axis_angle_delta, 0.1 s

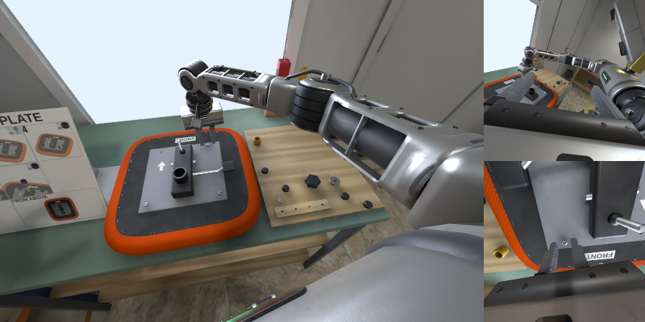R 564 -83 91, 0 0 -100, 8 100 0, 26. L 276 280 416, 21 -98 -7, -96 -22 17, 110. Base. Head -21 50. Camera 112 -28 513, 60 -23 -77, -36 -93 0

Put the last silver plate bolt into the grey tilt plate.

right position: -1.8 -1.0 2.1; rotation: 0.04 0.03 -1.00 0.5
left position: 0.0 0.0 0.0
base: 0.0 0.0 0.0
